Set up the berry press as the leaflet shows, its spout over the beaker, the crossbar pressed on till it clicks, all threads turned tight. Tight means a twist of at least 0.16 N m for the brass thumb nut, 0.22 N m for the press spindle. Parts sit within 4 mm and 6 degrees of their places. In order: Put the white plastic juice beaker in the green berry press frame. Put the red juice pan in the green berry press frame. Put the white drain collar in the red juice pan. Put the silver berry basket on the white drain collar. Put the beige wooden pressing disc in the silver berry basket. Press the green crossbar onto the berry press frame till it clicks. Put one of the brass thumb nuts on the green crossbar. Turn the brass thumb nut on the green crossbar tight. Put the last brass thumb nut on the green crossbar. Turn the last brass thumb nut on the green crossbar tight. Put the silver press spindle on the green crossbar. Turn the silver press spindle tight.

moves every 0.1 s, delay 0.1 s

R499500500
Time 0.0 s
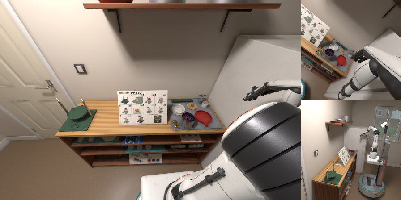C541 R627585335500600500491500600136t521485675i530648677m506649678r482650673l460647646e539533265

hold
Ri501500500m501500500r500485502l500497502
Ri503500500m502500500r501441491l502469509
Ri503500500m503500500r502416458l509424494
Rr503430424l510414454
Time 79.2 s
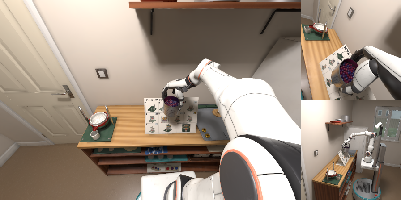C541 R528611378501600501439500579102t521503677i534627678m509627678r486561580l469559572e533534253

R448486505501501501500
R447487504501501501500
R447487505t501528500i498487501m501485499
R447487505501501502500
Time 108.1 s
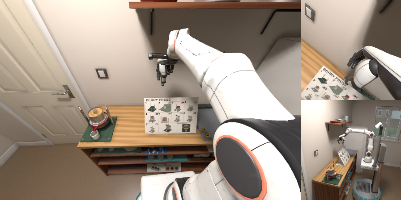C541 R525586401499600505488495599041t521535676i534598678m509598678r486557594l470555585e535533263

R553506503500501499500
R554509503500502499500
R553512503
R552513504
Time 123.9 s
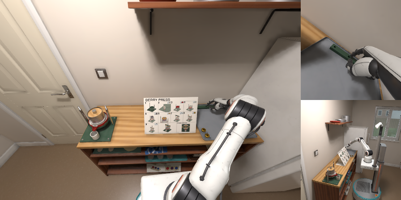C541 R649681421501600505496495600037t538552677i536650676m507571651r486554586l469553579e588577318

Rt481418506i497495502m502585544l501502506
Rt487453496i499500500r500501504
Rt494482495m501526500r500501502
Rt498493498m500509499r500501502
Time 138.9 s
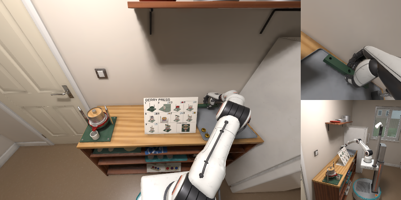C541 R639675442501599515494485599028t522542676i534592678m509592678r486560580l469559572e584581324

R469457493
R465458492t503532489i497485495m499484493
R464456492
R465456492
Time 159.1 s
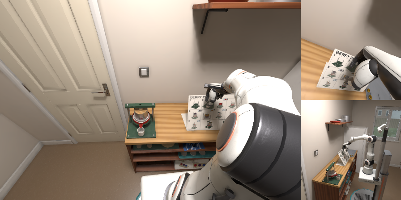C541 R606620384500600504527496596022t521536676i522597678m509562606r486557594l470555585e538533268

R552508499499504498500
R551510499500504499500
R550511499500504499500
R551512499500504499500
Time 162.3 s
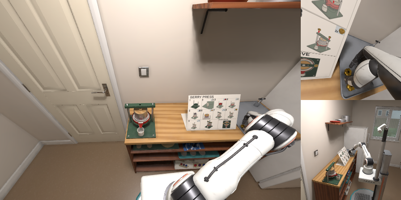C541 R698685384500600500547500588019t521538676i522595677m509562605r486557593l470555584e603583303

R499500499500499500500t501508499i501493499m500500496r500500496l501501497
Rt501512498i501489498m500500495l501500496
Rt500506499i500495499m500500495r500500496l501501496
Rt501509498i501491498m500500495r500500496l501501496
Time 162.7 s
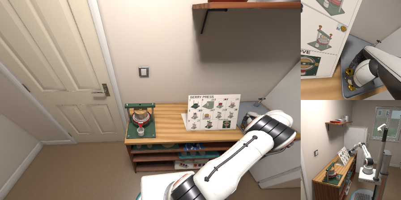C541 R698686384500600500546500589014t521542676i522592677m509562600r486557589l470556580e604583303

Rm500500496r500500496
Rt501511497i501489497m500500496r500501496l500501497
Rm500500496r500501496l500500497
Rm500500496r499501496l500501497
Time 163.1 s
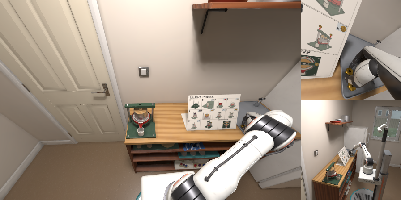C541 R698686384500600500546500589013t522542676i522592677m509562595r486558584l470557576e604583303

Rt501511498m500500496r499501496l500501497
hold
Rm500501497r500502498l500501498
R498499500
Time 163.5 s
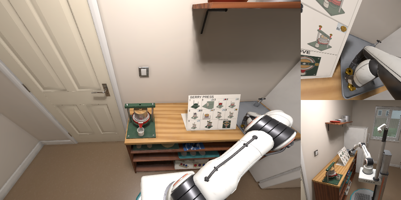C541 R698686384500600500546500589013t521542676i521592677m509562591r486559580l469559573e604583303

Rm500502498r500502499
R498499499
R498499499
hold
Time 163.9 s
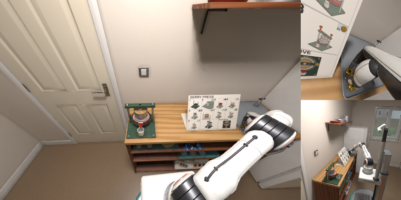C541 R697686384500600500546500589014t521542676i521592677m509564589r486560580l469559572e603583303

hold
R499491500
R499480499
R497467499
R493458497
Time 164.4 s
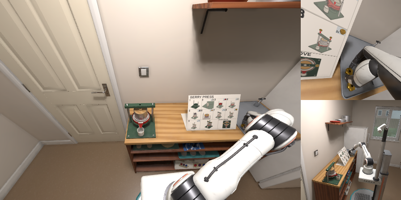C541 R697680384500600500546499589014t521542676i521592677m509564589r486560580l469559572e602579302

R485454495
R474456492499499501500
R463464489499496501500
R457473486500494500500
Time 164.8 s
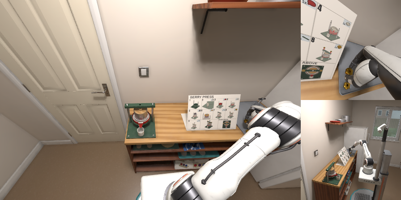C541 R689662381501600501545499589014t521542676i521592677m509564589r486560580l469559572e592564298

R452479484500491501500
R450481484499489501500
R450483484499488502500
R449484484499488502500
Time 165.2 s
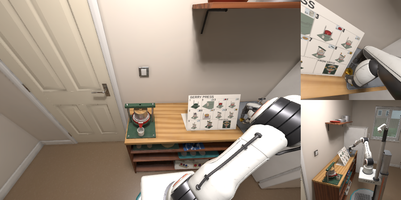C541 R668653375502600501532498595014t521542676i521592677m509564589r486560580l469559572e578549290

R450484485499488502500
R449485488499488502500
R449485491499488502500
R448486493499487502500
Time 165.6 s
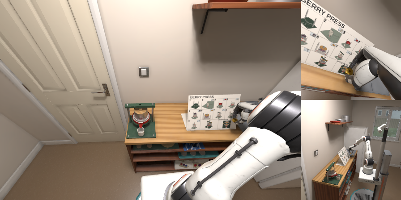C541 R647647369502600501515499599014t521542676i521592677m509564589r486560580l469559572e564540283

R447486494499487502500
R447487496499488502500
R447488498499488502500
R447488500499488502500
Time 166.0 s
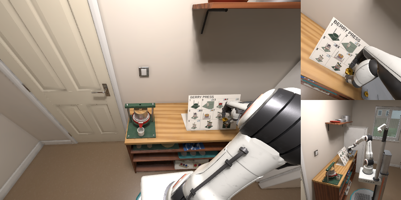C541 R624641367502600501497499600014t521542676i521592677m509564589r486560580l469559572e552536276

R447488501499487502500t500511497
R447489502499487502500
R448490503499488502500
R447489504500488502500
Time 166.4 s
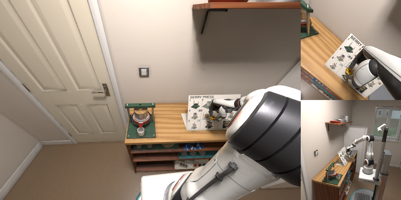C541 R601636368501600500478500598014t520542676i521592677m509564589r486560580l469559572e542533270

R447489506500488501500
R448490507500488501500
R447491507499488502500
R448491508500488502500
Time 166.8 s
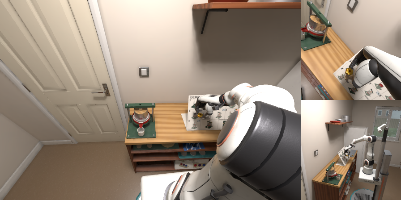C541 R578632370502600500461501592014t520542676i521592677m509564589r486560580l469559572e535533264

R447491509500488502500
R447491509500488502500
R448491510500488501500
R449491510500488501500
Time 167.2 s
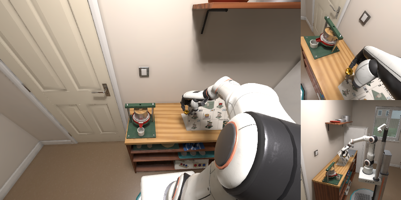C541 R555628374501600500445501584014t520542676i521592677m509564589r486560580l469559572e534533261

R447491510500488502500
R448492510501488502500
R449492511501488502500
R449492511500488502500
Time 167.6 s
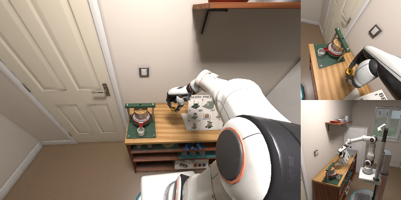C541 R532625379502600500431502572014t520542676i521592677m509564589r486560580l469559572e535533263

R448492511500488502500
R448492510501488502500
R448492510501488502500
R448492511501488502500
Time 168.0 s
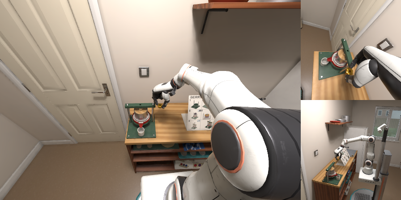C541 R507621384502600499417502556014t520542676i521592677m509564589r486560580l469559572e535533270

R449493511500488502500
R448493511500488502500
R448494511501489502500
R448494510501490501500
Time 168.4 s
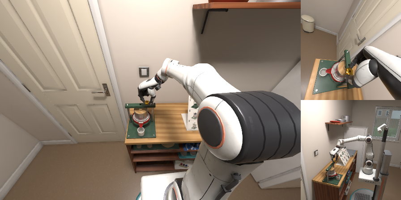C541 R487619388501600499410502543014t520542676i521592677m509564589r486560580l469559572e532535280

R448495510501492501500t502512497
R449498510501493502500
R452502509500495502500
R459507508
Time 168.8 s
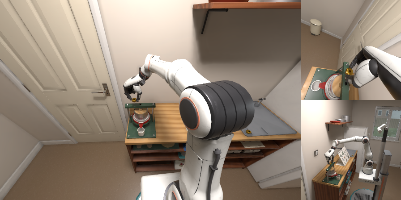C541 R464618393502600499405502531014t520542676i521592677m509564589r486560580l469559572e526538292

R475512504
R490515501
R498510500
hold
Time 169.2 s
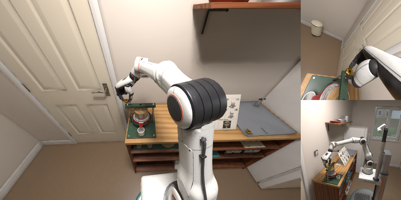C541 R454624394501600499405502530014t521542676i521592677m509564589r486560580l469559572e523540295

R501498499501500501500
R502498499
hold
R502500501500500501500
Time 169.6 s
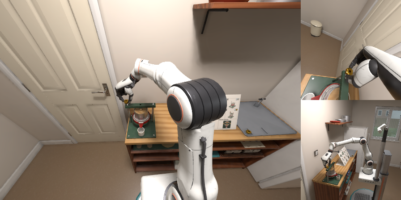C541 R454624394501600500405501530014t521542676i521592677m509564589r486560580l469559572e523540295

R503500502
R504502502500500502500
R503502501
R502503500
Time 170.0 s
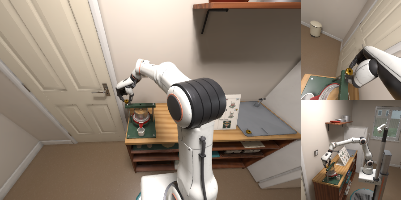C541 R455625396499600499405499530014t521542676i521592677m509564589r486560580l469559572e524540296

R501503500
R501504499
R501504499
R501504498
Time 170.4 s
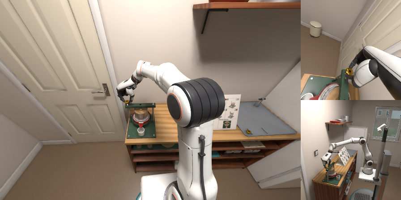C541 R455627396498600499405499530014t521542676i521592677m509564589r486560580l469559572e523540296

R501503498
R501503499
R501503499
hold
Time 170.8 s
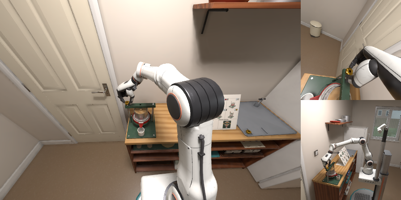C541 R455629396498600499405499530014t521542676i521592677m509564589r486560580l469559572e523540297

R501498499
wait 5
R501499499t501508498i501493499
Rt500502500i500498500
Rt500499500i500501500
Rt500499500
Rt500498500i500502500
Rt500498500i500502500
Rt500493500i500506500m500499503r500499502l500499502
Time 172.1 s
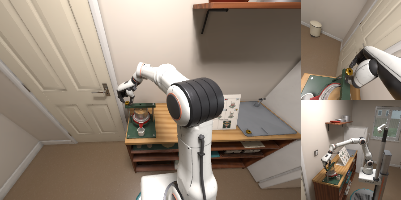C541 R455629396498600499405499530018t520539676i521594677m509564589r486560580l469559572e523540297

Rm500498509r500499505l500498505
Rt501495500m499498512r500498505l500498504
Rm499499510r500498509l501498507
R500499496i500501500m500500507l501500505
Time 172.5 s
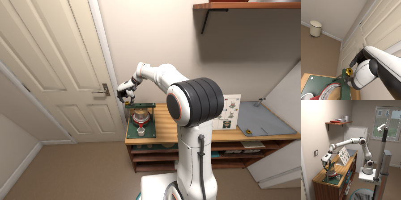C541 R455629396498600499405499530026t521533676i521600677m509561600r486558586l469557578e523540297

R496499485501500499500m500500503r500499506l501500504
R495498476502500499500m500500503r500500503l500500502
R506497483r500500503l500500502
R518498498m500501502l500500502
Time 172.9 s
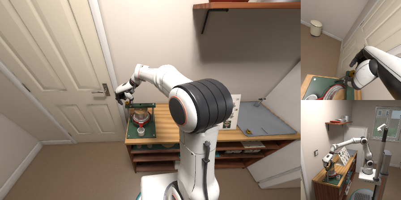C541 R456629390499600502405499530027t521533676i521601678m509561604r486557593l469557583e525538291

R520500514
R516500521l501499501
R518500523500500499500i499496500l501499501
R518500521i499490499
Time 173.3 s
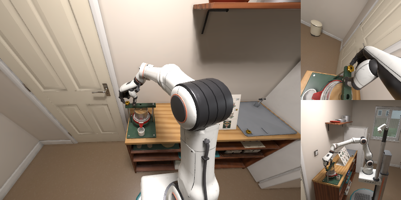C541 R461629396499600501405499530032t521533676i521611679m509562605r486557594l470556584e526539295

R502500519i501486499
R483499516i501489499
R472499508i500499500
R473499497i500502500
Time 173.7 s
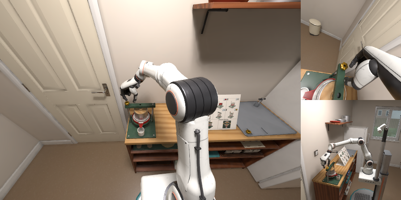C541 R455629403500600500405500530026t521533676i522598678m509562605r486557594l470556584e522543302

R479499484
R485499477i500502500
R485499476
R485499477t509507500
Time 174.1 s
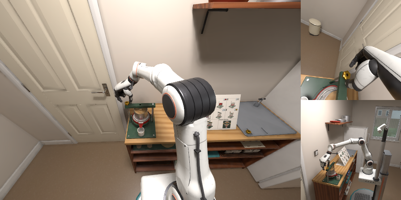C541 R448629395500600501405500530040t516520677i522600678m509562605r486557594l470556584e521541298

R499499477t510514500
R517498481t506516499
R529499491t501505499
R529499502t498499500
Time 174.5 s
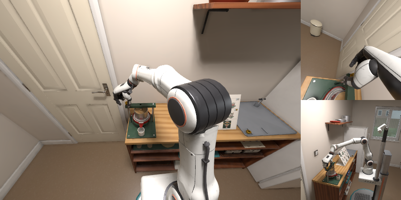C541 R455629390499600502405499530024t524536676i522601678m509562605r486557594l470556584e524538291

R523500514t497497500
R517499521
R518500522i499496500
R517500521i499490499
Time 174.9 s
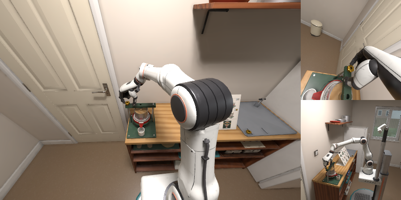C541 R463629398499600501405499530032t522533676i520610679m509562605r486557594l470556584e526539295

R501500519i500486499
R483500516i501488499
R473500507i500498500
R473499496i500502500
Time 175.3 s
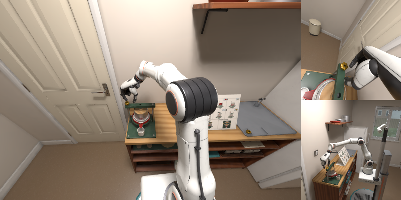C541 R456629403500600500405500530025t522533676i521597678m509562605r486557594l470556584e522543302

R478498484
R485498477i500502500
R485499476
R485499477t508508500
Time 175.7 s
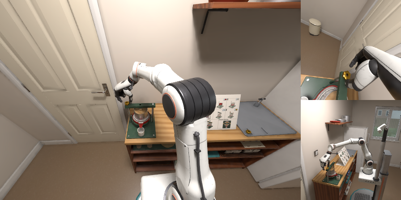C541 R449629396500600501405500530039t515520677i522600678m509562605r486557594l470556584e521541297

R499499478t510515499
R518499482t505516499
R529499491t501505499
R529499501t498499500
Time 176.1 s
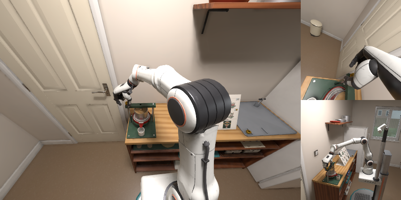C541 R454629389500600502405499530023t524536676i522600678m509562605r486557594l470556584e524538291

R523499513t497496500
R517499521
R517500524
R517500522i499490499
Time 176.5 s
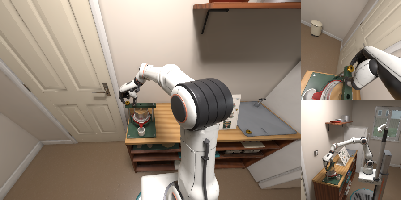C541 R462629398499600501405499530032t521532676i521609679m509562605r486557594l470556584e526540295

R502500519i500487499
R483499516i501489499
R472500508i500498500
R473500496i500502500
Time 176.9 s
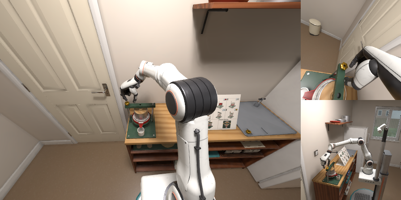C541 R456630403500600500405500530026t521532676i522597678m509562605r486557594l470556584e522543302

R479498484
R485498476
R485498476
R485499477t508508500
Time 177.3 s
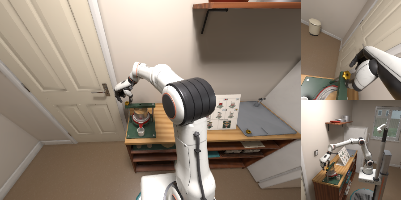C541 R448629395500600501405500530040t517519677i522600678m509562605r486557594l470556584e521541298

R499499478t509515500
R517499481t505517499
R530499490t501505500
R530499502t499499500
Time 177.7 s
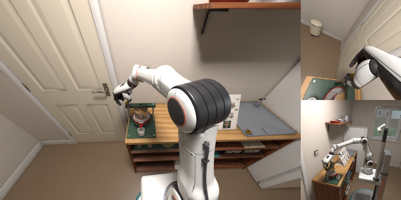C541 R454629389500600502405499530023t524536676i522600678m509562605r486557594l470556584e525538291

R523499514t498496500
R516499521t498497500
R517500523
R518500522i499491499
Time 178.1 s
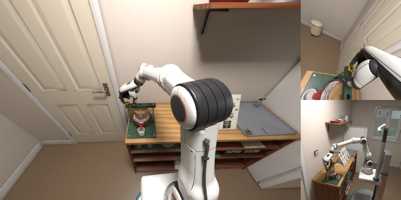C541 R462629398499600501405499530032t522533677i521610679m509562605r486557594l470556584e526539295

R502500520i500487499
R483500516i501489499
R472500507i500498500
R473499496i500501500
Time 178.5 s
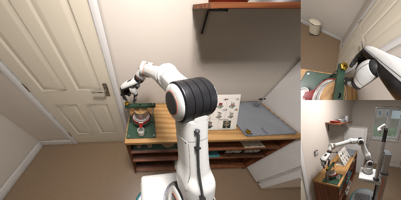C541 R456630403500600500405500530026t521532677i521598678m509562605r486557594l470556584e522543302

R479498484i500503500
R485498477
R485499477
R486499478t508508500
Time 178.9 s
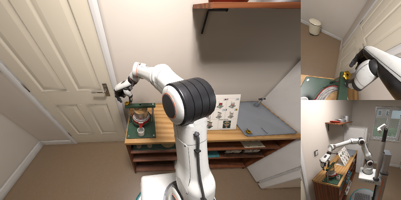C541 R449630396500600501405500530039t515520677i522600678m509562605r486557594l470556584e521541298

R499499478t509515499
R517499481t506516498
R529499490t501505499
R529499501t498499500
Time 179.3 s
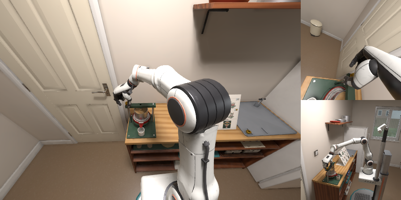C541 R455630389499600502405499530024t524536676i522601678m509562605r486557594l470556584e524538291

R523499514t497497501
R517500522
R517500523t499498500
R517500521i499490499
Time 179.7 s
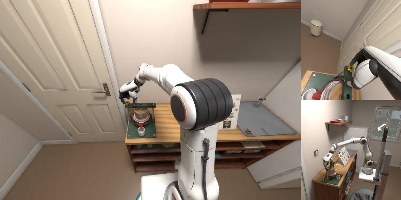C541 R461629396499600501405499530032t522533677i521611679m509562605r486557594l470556584e526540296

R501500517i500486499
R483500510i501488499
R478500493i500498500
R485499480i500502500
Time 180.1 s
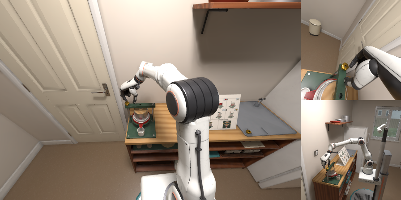C541 R457630400500600500405500530026t521532676i522597678m509562605r486557594l470556584e523542299

R493497484i500503500
R499498494i500502500
hold
hold
